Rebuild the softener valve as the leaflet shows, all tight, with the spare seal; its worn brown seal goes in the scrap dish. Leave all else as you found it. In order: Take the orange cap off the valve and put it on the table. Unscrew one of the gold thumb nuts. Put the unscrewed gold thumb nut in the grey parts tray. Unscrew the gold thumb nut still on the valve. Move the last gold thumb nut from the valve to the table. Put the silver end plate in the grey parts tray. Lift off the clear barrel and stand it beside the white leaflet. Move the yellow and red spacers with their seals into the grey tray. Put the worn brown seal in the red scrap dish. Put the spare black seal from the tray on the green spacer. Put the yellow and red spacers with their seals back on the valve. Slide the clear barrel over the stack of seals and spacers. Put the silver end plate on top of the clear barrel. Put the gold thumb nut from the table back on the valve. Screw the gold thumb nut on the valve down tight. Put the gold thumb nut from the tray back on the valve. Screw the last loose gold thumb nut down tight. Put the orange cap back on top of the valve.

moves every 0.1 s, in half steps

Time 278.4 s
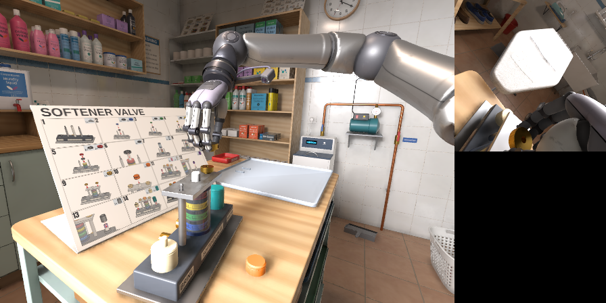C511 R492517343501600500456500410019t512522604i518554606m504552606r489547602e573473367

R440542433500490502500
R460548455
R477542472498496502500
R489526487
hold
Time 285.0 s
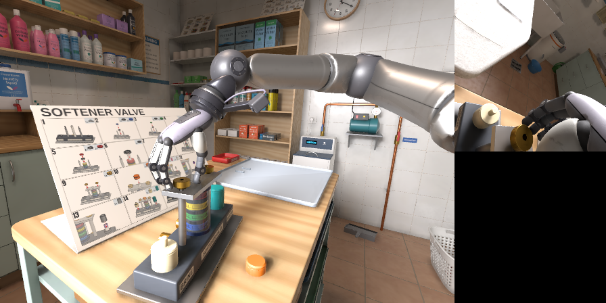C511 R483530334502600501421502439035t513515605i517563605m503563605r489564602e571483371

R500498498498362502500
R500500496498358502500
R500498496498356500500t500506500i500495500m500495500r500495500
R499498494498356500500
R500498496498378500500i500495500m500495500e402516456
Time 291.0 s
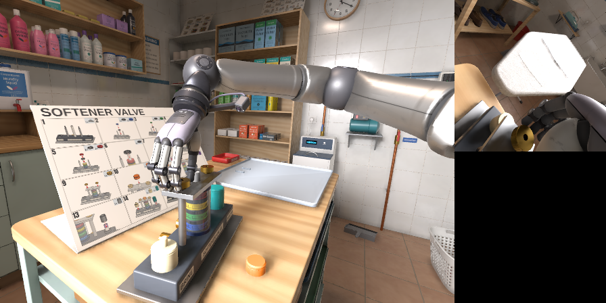C511 R483530334501600501476501403033t513517605i518562606m503562605r489562602e560489370

R500498496498360500500m500495500e389516454
R500498496498394500500t500505500i500494500m500495500r500495500
R500498498500438500500t500505500i500494500m500495500r500495500
Rt500505500i500494500m500495500
Rt500499500i500499500m500495500r500495500
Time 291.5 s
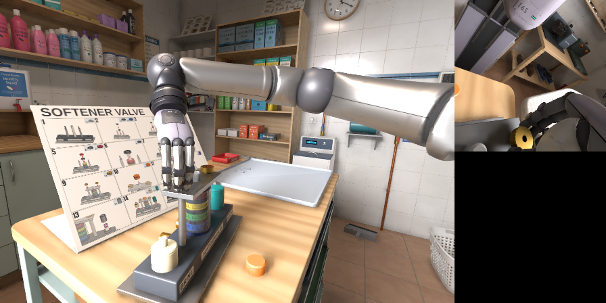C511 R483530334500600500533500406021t513522605i517556606m503555606r489555602e545491364

Rt500503499i500496499m500499499r500494500
Rt501509498i500493498m500498499
R500500500500516500500t501515496i500490497m500497498
R500500498500556500500t501515496i500490497
R502498498502596500500t501515496i500489497m501495499r500498500e574494538
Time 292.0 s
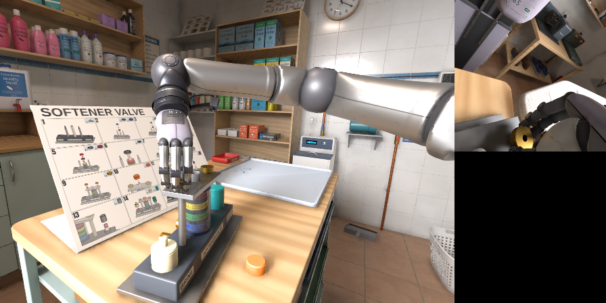C511 R483530334500600501518501402019t512524604i518556606m503555605r489549602e547491365

R502498498502622500500t502515496m501495499
R502498498500632502500i499489497
R500500498498634502500t504514496m500494498
R500498498498632502500e588470514
R500500498498628502500
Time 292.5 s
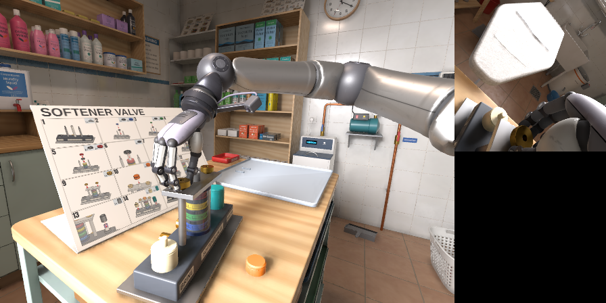C511 R483530334501600501432502427019t512524605i518556606m503555606r489548602e566487371

R500500496498622502500
R500498496500616502500e533444483
R500498496500610502500
R500500498500610502500
R500500498500612502500e477434462
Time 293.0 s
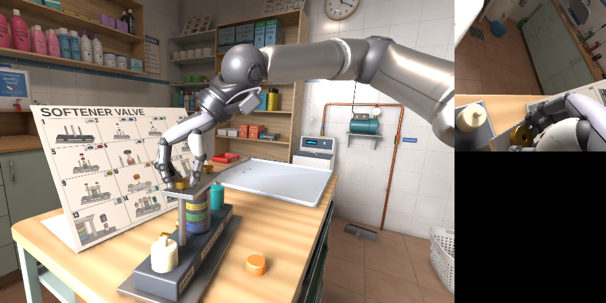C511 R483530334501600500400501499018t513524605i518556606m503554605r489548602e573476368

R498500498500620502500
R498500498500628502500e433436442
R498500498502634502500
R498500498502634502500
R498500500502634502500e406462418
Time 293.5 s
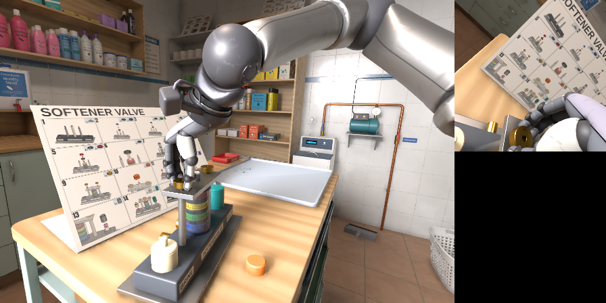C511 R483531334501600500438500579019t513523605i518555606m503554605r489548602e560462356

R498500500502634502500
R498500500502634502500e409496428
R500500500502618500500t501510497i499494498m500498499
R500500498500580500500t500502500i500499500m500499500
Rt501499500i500502500m500501500r500501500
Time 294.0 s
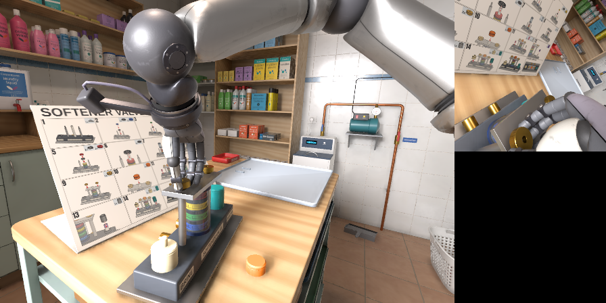C511 R483531334500600501514499599020t512521605i518555606m503554606r489548602e544460342

R500498498t501498500i500503500m500503500r500503500
Rt501497500i500504500m500504500r500505500
Rt501495500i500507500m500507500r500509500
Rt501494500i500507500m500507500r500513500
Rt500497500i500504500
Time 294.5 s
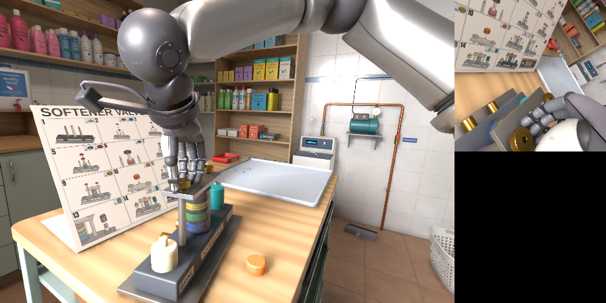C511 R483530334500600500516500599034t513516605i518563606m503562605r489559602e543460341

hold
hold
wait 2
R500500500500484500500
R500500500500442500500e533496529
R502500500500400500500
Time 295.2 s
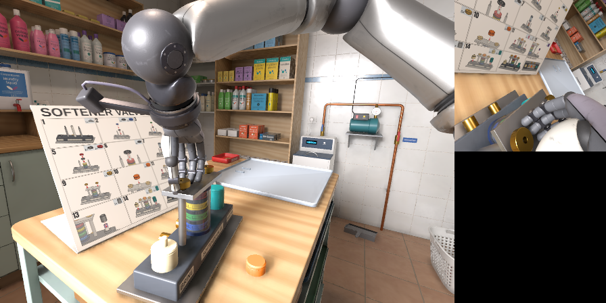C511 R482531334500600500507500600035t513515605i518563606m503563605r489563602e544460342

R502498498500372500500e583504571
R504498496500362500500
R502498496500360500500e598538586
R502498496500358500500
R502498498500358500500
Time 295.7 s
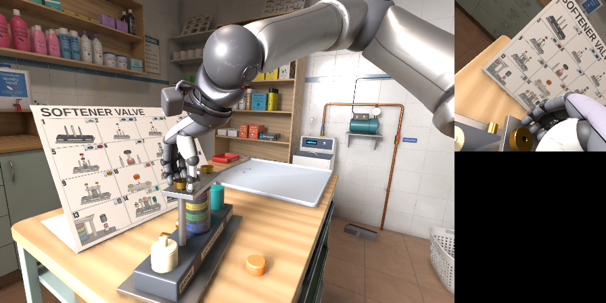C511 R483531334501600500422501563035t513515605i518563606m503563605r489563602e562464358

R502498498500360500500e578572569
R502500498500368500500
R500498500498374502500
R498498500498376502500e505580538
R498498500498376502500
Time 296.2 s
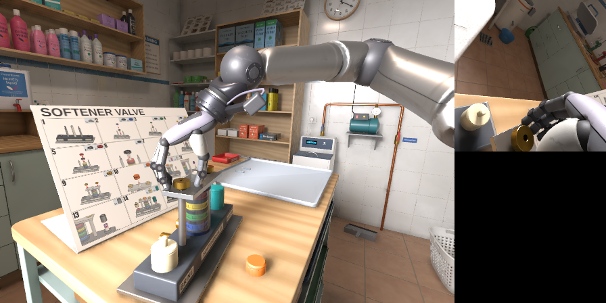C511 R483531334501600501403501474035t513515605i518563606m503563605r489563602e573478369

R498500500500372500500
R500500500500366500500e436556506
R500498498498360500500
R500498498498358500500t500504500i500496500m500498500r500499500
R500498498498356500500t500507500i500493500m500495500r500495500
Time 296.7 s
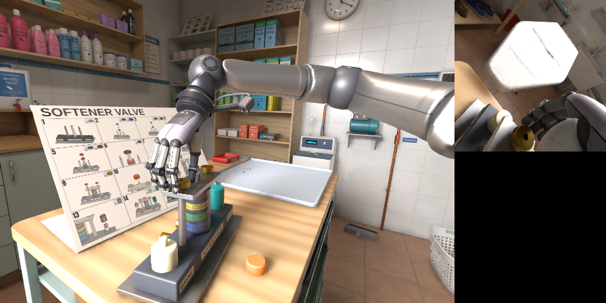C511 R483531335501600501465501406034t513516605i518563606m503563605r489563602e561489370

R500498496498358500500i500493500m500495500
R500498496498390500500t500506500i500493500m500495500r500495500e412514460
R500498496498434500500t500505500i500498499m500494500r500495500
Rt500505500m500494500r500495500
Rt500502499i499497499m500499499r500495500
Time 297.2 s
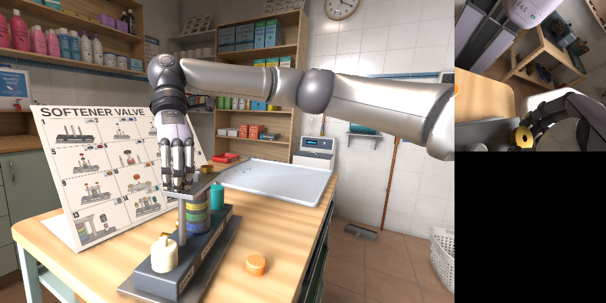C511 R483530334500600500533500405021t513523605i518557606m503556606r489555602e545492364

Rt500507498i499492499m500498499r500494500
R500500498502500500500t500511496i499490498m501497498
R500500498502512500500t500511497
R500500498502550500500
R500500498502590500500t500511497m500496499
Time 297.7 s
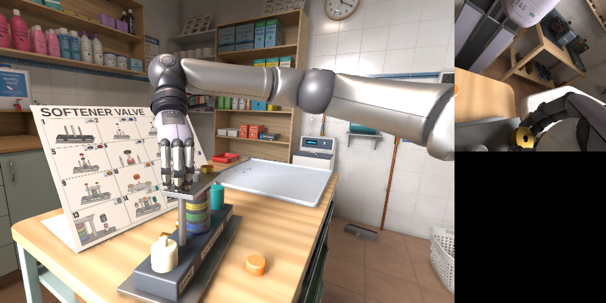C511 R483531334500600501526500403019t513524604i518556606m504556605r489549602e546492365

R500498498500620502500t500513497i500491498
R500500498500630502500t501514496i500490497m500495498e602484537
R498500498500634502500
R498500498498632502500
R498498498498628502500e577462505
